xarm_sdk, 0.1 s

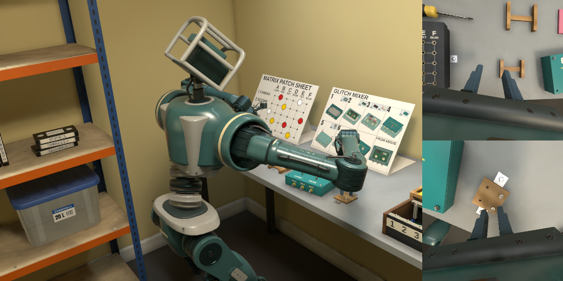R 435 -285 42, 1 2 -100, 70 -71 -1, 19. L 425 162 114, 45 -9 -89, -18 -98 0, 40. Base. Camera -654 -1226 828, 47 80 -37, 84 -53 -9
right.set_servo_cartesian([434.9, -284.5, 42.0, -179.5, -0.9, 44.8])
right.set_gripper_position(150)
left.set_servo_cartesian([424.6, 161.7, 114.1, 179.7, -27.3, -10.4])
left.set_gripper_position(307)
base.move(0.0, 0.0, 0.0)

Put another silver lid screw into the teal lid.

right.set_servo_cartesian([435.2, -284.6, 28.1, -179.6, -1.0, 44.6])
left.set_servo_cartesian([424.6, 161.7, 114.1, 179.7, -27.2, -10.3])
base.move(-0.1, 0.1, 0.0)
